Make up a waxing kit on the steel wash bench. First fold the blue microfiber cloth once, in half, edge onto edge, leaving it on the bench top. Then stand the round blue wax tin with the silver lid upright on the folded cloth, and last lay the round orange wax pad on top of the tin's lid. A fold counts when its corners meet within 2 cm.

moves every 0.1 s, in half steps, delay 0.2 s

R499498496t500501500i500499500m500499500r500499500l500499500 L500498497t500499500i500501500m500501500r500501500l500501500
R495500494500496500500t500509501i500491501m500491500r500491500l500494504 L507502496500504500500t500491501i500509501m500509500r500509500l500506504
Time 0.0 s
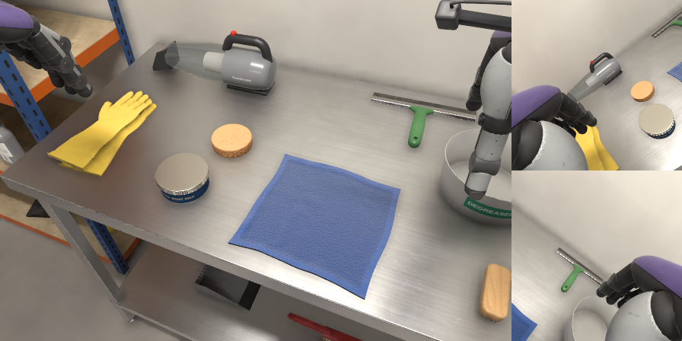C547 R582602357500600500541500591168t526482716i537682718m507683719r478684713l451681680e620584229 L408593368500600500459500409168t526519716i537317718m507317719r478316713l451319680e284572325

R486504488500488500500t500512501i500486501m500488500r500488500l500492504 L520508493500512500500t500487501i500514501m500512500r500512500l500508504
R478512482500480500500t500515501i500487500m500488500r500488500 L537516488500522500500t500485501i500513500m500512500r500512500
R471516477501474501500t500513500i500489500m500488500r500488500 L553522484501530499500t500487500i500512500m500512500r500512500
R467518473501470501500t500512500i500488500m500488500r500488500l500499501 L560526483501534499500t499487500i500512500m500512500r500512500l500501501
R466518471500468500500t500512500i500488500m500488500r500488500l500499501 L563528484500534497500t500487500i500512500m500512500r500512500l500501501
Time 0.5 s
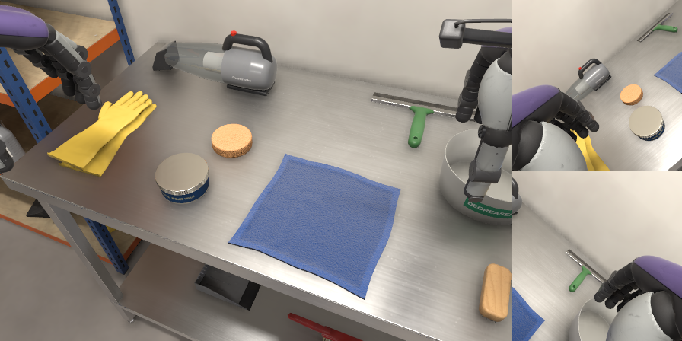C547 R578604354501600500530500595144t526498718i537666719m507669719r478670713l451672684e621586227 L414596367499600500448499414144t527502718i537334719m507331719r478330713l451328684e286574327

R463518471499468501500t500513500i500488500m500488500r500488500l500496502 L565526482500534497500t500487500i500512500m500512500r500512500l500504502
R463520471498468504500t500511500i500488500m500488500r500488500l501491504 L565528482500536497500t500489500i500512500m500512500r500512500l501509504
R465518473498468504500t500510500i500488500m500488500r500488500l501491504 L563528484502534496500t500490500i500512500m500512500r500512500l500509504e537526520
R466518471500468503500t500509500i500488500m500488500r500488500l500491503 L563528484502534496500t500491500i500512500m500512500r500512500l500509503
R465516473499466501500t500509500i500488500m500488500r500488500l500490503 L563526481500534494500t500491500i500512500m500512500r500512500l500510503
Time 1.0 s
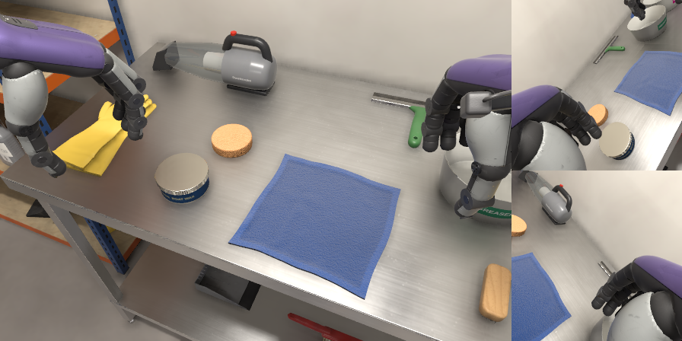C547 R569610347501600501500499600104t526517718i537646719m507649719r478649713l452666688e625592220 L432604363498600500422498437104t526482718i537355719m507351719r478351713l452334688e295579332

R465520473499468501500t500509500i500488500m500488500r500488500l500489502 L563528481500534494500t500491500i500512500m500512500r500512500l500510502
R466522471498468504500t500509500i500488500m500488500r500488500l500485501 L563528484500534494500t500492500i500512500m500512500r500512500l500515501
R466520471498468504500t500509500i500488500m500488500r500488500l500488500 L563528484502534496500t500492500i500512500m500512500r500512500l500512500
R463518471499468501500t500509500i500488500m500488500r500488500l500490500e494518503 L565528482502534496500t500491500i500512500m500512500r500512500l500510499
R461518471499468501500t500509500i500495500m500489500r500490500l500489500 L565528482502534496500t500491500i500505500m500511500r500510500l500511500
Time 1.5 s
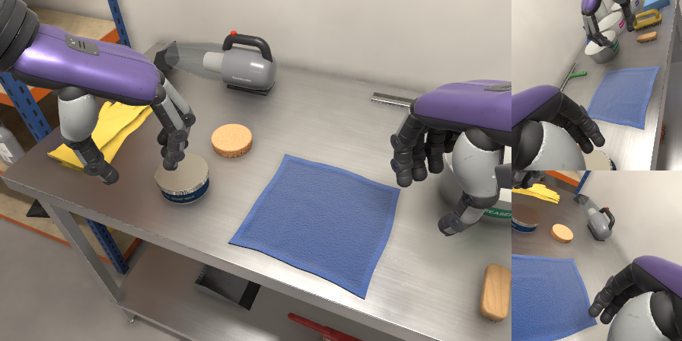C547 R560616340501600501468499595070t526531718i537626720m507629719r478629713l452645691e626598216 L449612359498600500406498467069t526468718i536375719m507371719r478371713l452355692e306585338

R461522471499468501500t500509500i500496500m500495500r500495500l500489500 L565530482499534496500t500491500i500504500m500505500r500505500l500512500
R462526472498468504500t500510500m500497500r500497500l500490500 L568530482499534496500t500496500i500501500m499500500r500503500l500513500
R463526474498468504500t501511498i500492499m500496499l500488500 L568532482502534496500t501489498i500508499m500504499l500512500
R463526474497470503500t500502500i500499500m500499500l500498500 L566536481502532496500t500497500i500501500m500502500l500502500
R463530477499474501500t500507498i500497499m500498499l500495500 L561538481500528497500t500497500i500499500l500504500e572528511
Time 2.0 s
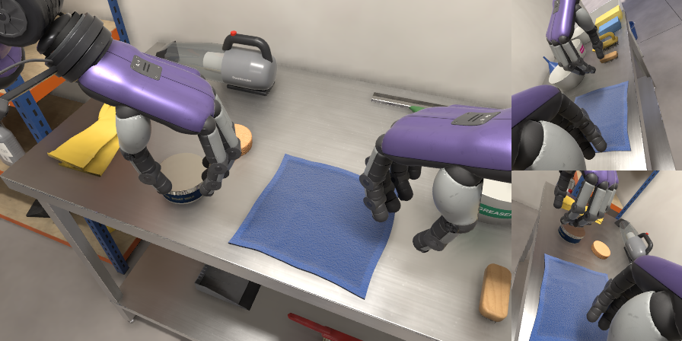C547 R550622332500600502440499580044t527546718i537616720m507616719r478617713l452628691e626603214 L468620355499600499400499501047t526457718i536384719m507382719r478383713l452374691e323592343

R463534480499480501500t499498501i500503500m500501500 L555540483500522497500t500491498i500503499m500502499
R464542481499488501500 L550546484503512497500t502476494i500512497m500506498
R461550484i500503501 L546554483t499502501i500498500m500499500
R465548488 L539552484t499511503
R474538491499500501500 L529542487
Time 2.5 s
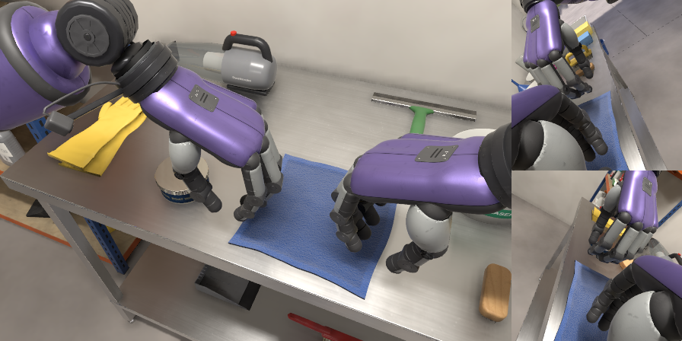C547 R540633327500600501426499567041t526548718i537615719m507615719r478617713l452621691e624609214 L483632351499600499402499522020t528437714i536394717m507389718r478383713l452380691e340598346

R483522493 L516524491
R490508495
L499498496
hold
hold
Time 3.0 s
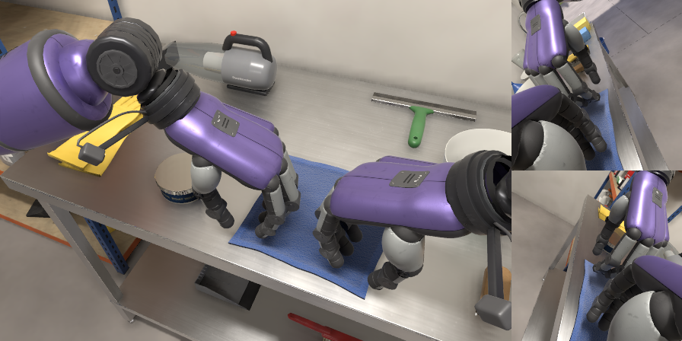C547 R535640326500600501426499567041t526548718i537616720m507615719r478617713l452621691e622614213 L489640349500600500402500521041t526452718i537385719m507384719r478383713l452380691e344603346

hold
hold
R497496497 L499496496
R497496497 L499496496
hold
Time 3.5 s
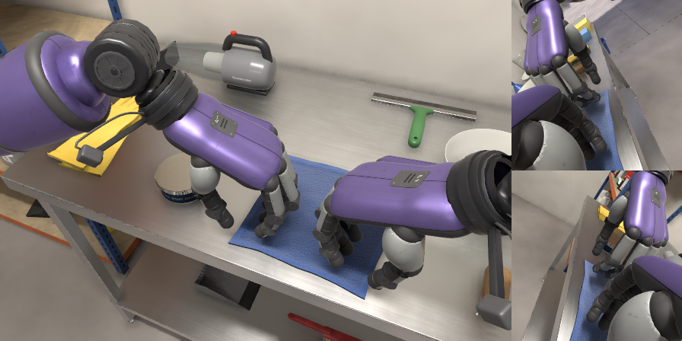C547 R535640326499600501426499567041t526548718i537616720m507615719r478617713l452621691e622614213 L489640349500600500402500521041t526452718i537385719m507384719r478383713l452380691e344603346

hold
R500500497 L499500499
R500516497 L499516499
R502532496 L496532498
R503536497 L496536498
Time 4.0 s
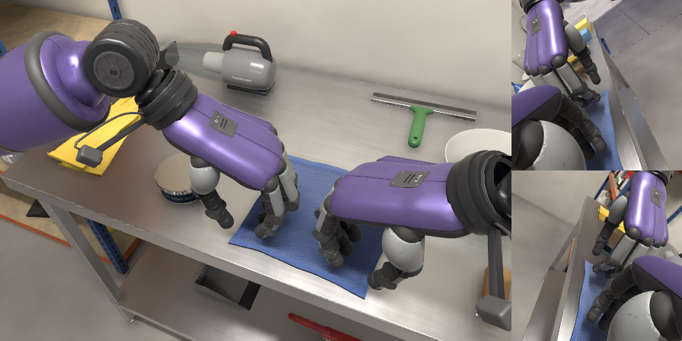C547 R535640325499600501426499567041t526548718i537616720m507615719r478617713l452621691e622614213 L489641349500600500402500521041t526452718i537385719m507384719r478383713l452380691e344603346

R501530499 L497530500
R500524497 L497524497
R500520497 L497520497
R500510497 L499512499
Rm500501501 Li500499501m500499501
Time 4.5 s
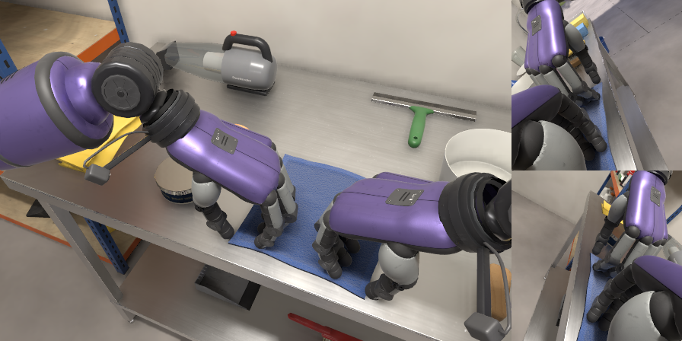C547 R535649325499600501426499567041t526548718i537615719m507615719r478616713l452621691e622619210 L488649349501600500402501521041t526452718i536385719m507385718r478383713l452380691e342608344

R501510499499498499500
hold
R500510497499500499500 Li501498501
Rt500504500i500496500m500497500r500496500l500495500 Lt500496500i501502501m500503501r500504500l500504500
R499508499t500505500i500495500m500496500r500495500 L500510497t500495500i500504500m500504500r500505500l500505500
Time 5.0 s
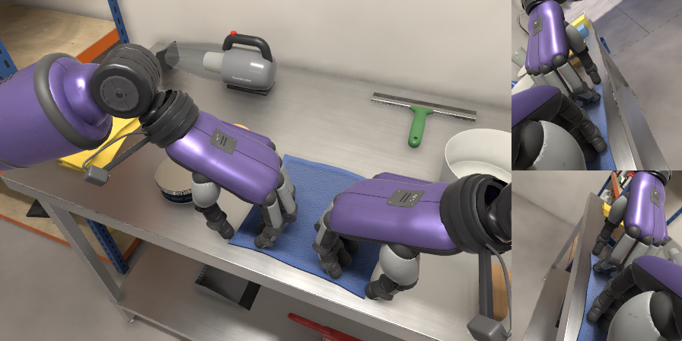C547 R535649325499600501425498567041t526548718i537615719m507615719r478616713l452621691e622619210 L488649349501600500402501521041t526452718i537386719m507385719r478383713l452380691e342608344

R497506503i500494500m500495500r500495500l500494500 L503508497i500505500m500505500r500505500l500505500
R494506505t500505500i500494500m500495500r500495500l500494500 L506508497500500503500t500496500i500506500m500505500r500505500l500505500
R493506504t500504500i500494500m500495500r500495500l500494500 L507508496t500496500m500505500r500505500l500505500e522500504
R491506505t500504500i500494500m500496500r500495500l500494500 L509508495t500496500i500505500m500505500r500505500l500505500
R491506505t499504500i500494500m500496500r500495500l500494500 L510508496t500496500i500505500m500504500r500505500l500505500
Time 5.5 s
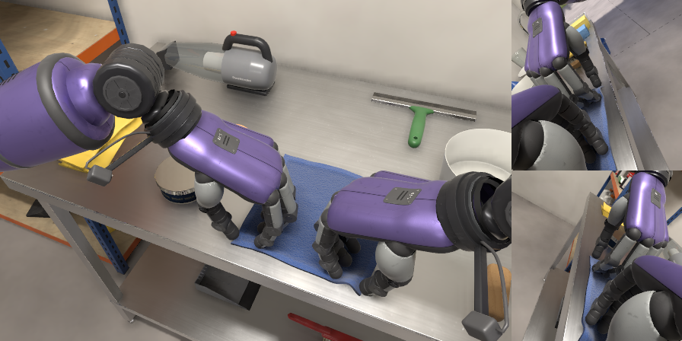C547 R534649326499600501425498567028t527554718i537609720m507609719r478609713l452612691e622619211 L490649349502600500402502521028t526446718i537392719m507391719r478391713l452387691e342608344

R491506505t499504500i500495500m500496501r500495500l500494500 L510508496t500496500i500504500m500504500r500505500l500505500
R493506504t500505500i500495500m500496501r500495500l500494500 L507508496t500496500i500503501m500503501r500505500l500505500
R494504503t500505500i500495500m500496500r500495500l500494500 L504508496t500495500i500503501m500503501r500505500l500505500
Rt500505500i500496500m500496500r500495500l500494500 Lt500495500i500503501m500503501r500505500l500505500
Rt500505500i500496500m500496500r500495500l500494500 Lt499495500i500504501m500504501r500505500l500505500
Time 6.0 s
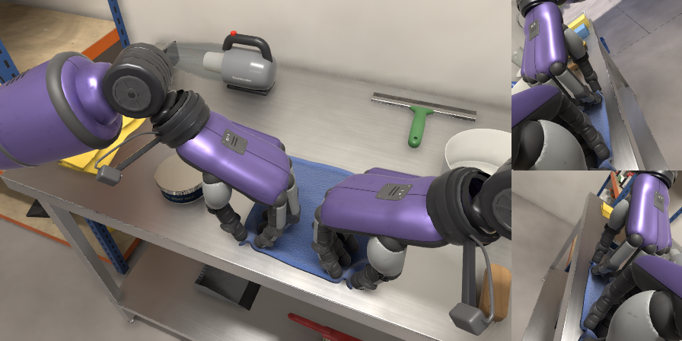C547 R532649328499600501426499567012t526561718i537598719m507600719r478601713l452602692e620619214 L492649348501600500402501521014t527441718i536402719m507400719r478399713l452395691e345607345

Rt500505500i500495500m500496501r500495500l500494499 L499508499t500495500i500505500m500504500r500505500l500505500
R500506497t500506500i500495500m500496501r500495500l500494499 Lt500494500i500506500m500505500r500505500l500505500
R500504497t500507499i500500499m500495500r500495500 L497506500t500494500i500501500m500505500r500505500l500505500
R501488501t500508499m500494499r500495500e495490515 L499492501t500493499i500500499m500505500r500505500l500505500
R501470504t500503499i500500499m500493499r500496500 L501474504t500491499m500506500r500504500l500504500
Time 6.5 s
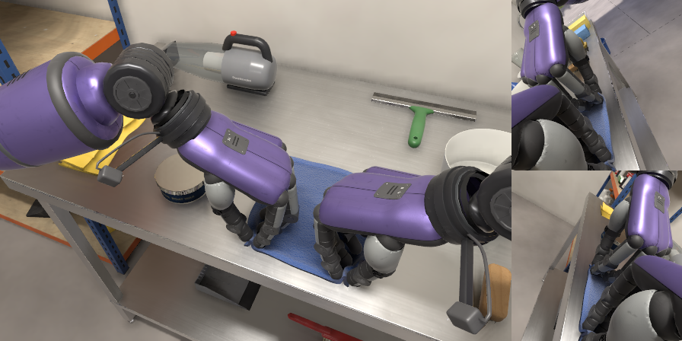C547 R532648328499600501426498567003t526566719i537595720m507595720r478593713l452592691e620619214 L493648348501600500402501521002t526435719i537407721m507406719r478407713l452404691e346607345

R502452509t502520493i499487496m500495497 L505454506t500492499
R501446507t505539484i498476492m501490494 L507442505501500499500t501488496i500509497m500503498
R501450507t507554474i498469487m501487492 L505448503t504468487i499520493m501509494
R498464504501500501500 L503466503t506450477i497530488m501515492
R499480501 L501484501t507445474i496532487m501516492
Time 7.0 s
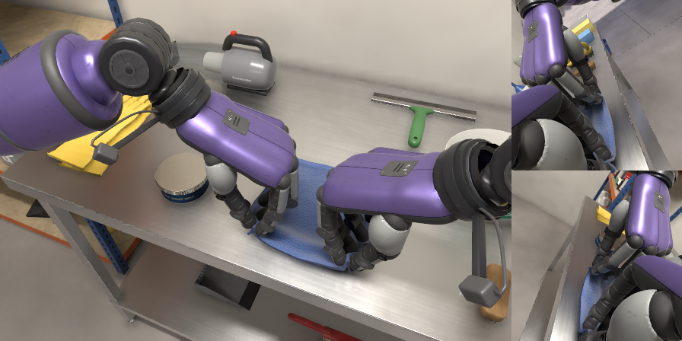C547 R533639330499600501425499567000t526570718i537595720m507592719r478588713l452591691e620614218 L494639350501600500402501521000t526431719i537405720m507409720r478412713l452408691e348603346

R500494500i489474488m501486493
Ri488475489 L500498497
L499498499i487524489m502516492
Ri494471487 Li488518491
Li490522490
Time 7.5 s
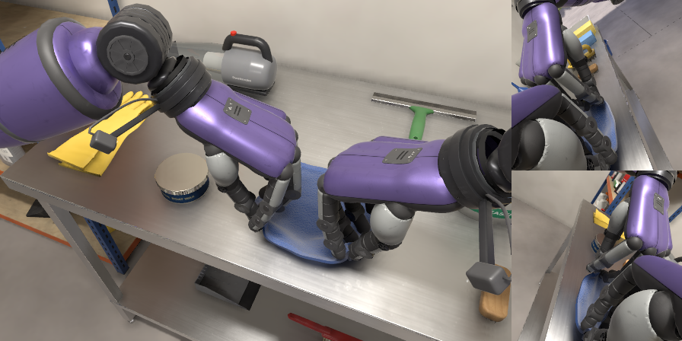C547 R533635331499600501425498567000t525574716i540594720m507593719r478588713l452591691e620612219 L495636351501600500402501521000t527421716i546416718m506408720r478412713l452408691e350601347

Li495527487
R499490496i497469486 L497490497
R495468491 L495468491i498529487
R492438485 L494438484
R488410481 L491410478t511457478m504521490e518460508
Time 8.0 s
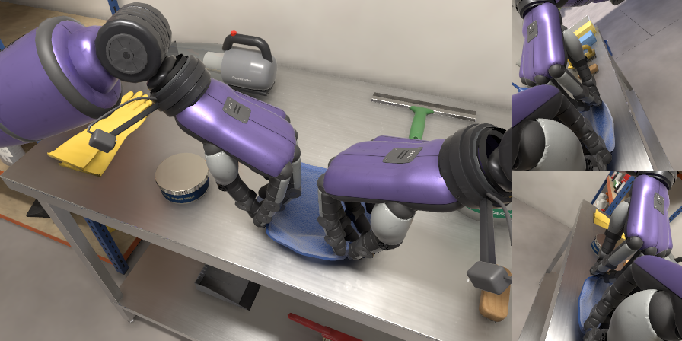C547 R533634331499600501426498567000t524574716i532597720m506593719r478588713l452591691e620611219 L494635350501600500402501521000t522419715i536410720m505406721r478412713l452408691e349601347

R487396477 L489396475t515457478e519448510
R487392477 L490394477e522446510
R490400482 L492402483499500501500m503524487
R500416500 L501416501
R513440526 L514440525
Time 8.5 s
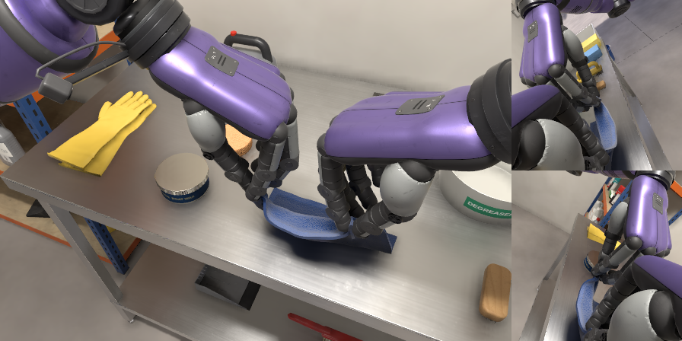C547 R530610326499600502426498567000t524574716i531598721m506593719r478588713l452591691e620600224 L492610345502600501402502521000t516418714i531409720m506402724r478412713l452408691e350589349

R528474558 L532474557
R541500582 L544500582
R547514595 L547512595
R550514595e465488542 L547516595e570494497
R547512592 L549516593e573490494
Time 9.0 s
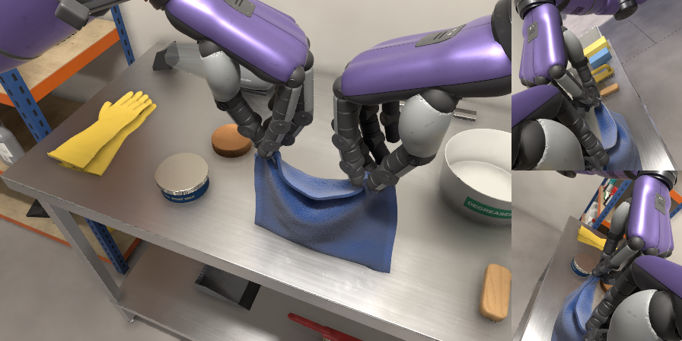C547 R538601342498600499425499566000t524574716i531598721m506593719r478588713l452591691e614591234 L500601362501600498402501522000t515418714i531410719m506403724r478412713l452408691e364580350

R546522587 L546524590
R541548579 L541548579
R532574563 L531574561
R519590536 L518592538
R510588518 L508588517e509550495
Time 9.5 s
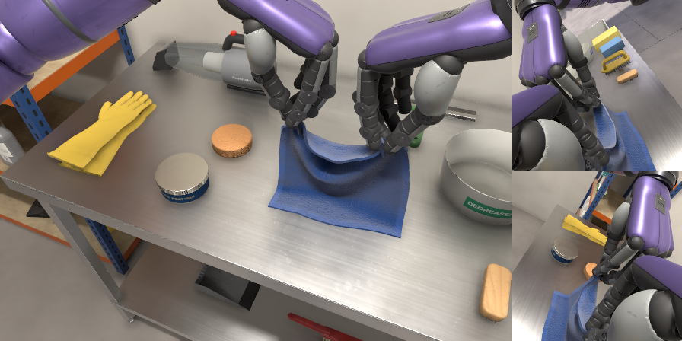C547 R549611365497600498425499566000t524574716i531598721m506593719r478588713l452591691e606589243 L512611384500600497402501522000t515418714i531410719m506403724r478412713l452408691e379580348

R504570507 L504570507e506540495
R503544503 L503544503
R501518499 L500520500
R499504496
hold
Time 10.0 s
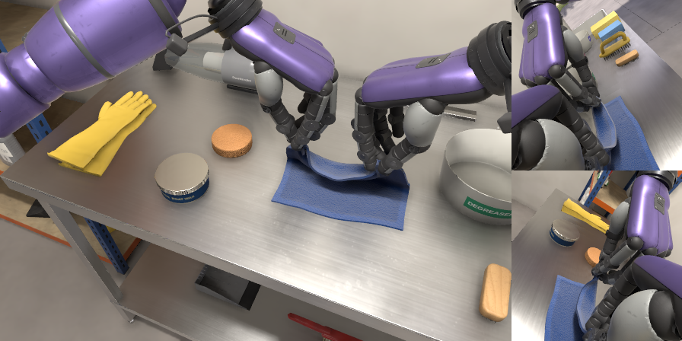C547 R551626368498600500425498567000t524574716i531598721m506593719r478588713l452591691e606597241 L513627387501600499402501521000t515418714i531410719m506403724r478412713l452408691e378587348

hold
hold
R505514490500496500500 L499514487500496500500
R512530484500492500500 L499530474500492500500
R518546478500490500500 L499546466500490500500
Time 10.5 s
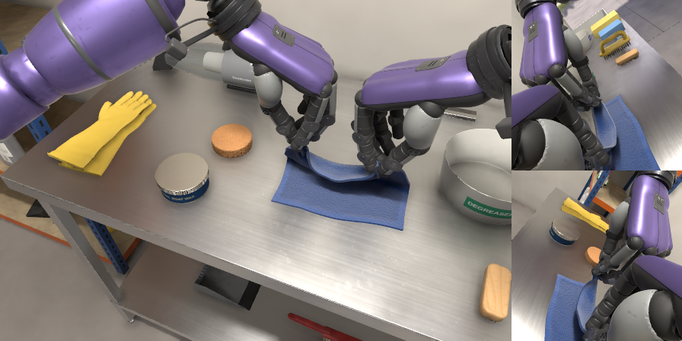C547 R551627368499600501425498566000t524574716i531598721m506593719r478588713l452591691e607598240 L513627387501600500402501520000t515418714i531410719m506403724r478412713l452408691e378588348

R520548477500490500500 L500548467501488499500
R517542480499490501500e494516500 L500542470500490500500
R511528485499492501500 L498528477499494499500
R506512492 L499512487
L497504494
